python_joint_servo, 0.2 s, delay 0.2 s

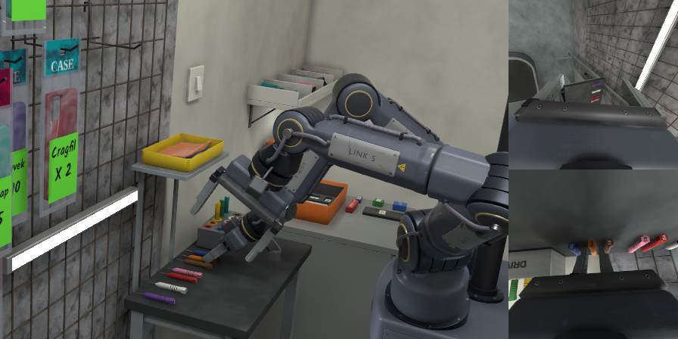R joints -38 68 -25 97 -147 20 -12, 602 -13 22, 71 6 -71, -8 100 1, 19. L joints -59 -40 -58 111 -55 65 -80, 372 432 290, 50 -2 -87, 86 7 50, 110. Torso joints 507. Base. Camera -66 1416 713, 36 -89 -28, -91 -40 10
right.servo_j([-0.655, 1.195, -0.436, 1.691, -2.565, 0.343, -0.217])
right.gripper.move(0.019)
left.servo_j([-1.033, -0.691, -1.010, 1.936, -0.958, 1.126, -1.399])
left.gripper.move(0.110)
torso.move(0.507)
base.move(0.000, 0.000, 0.000)

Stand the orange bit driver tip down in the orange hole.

right.servo_j([-0.642, 1.212, -0.431, 1.665, -2.548, 0.337, -0.242])
left.servo_j([-1.032, -0.691, -1.009, 1.936, -0.957, 1.126, -1.399])
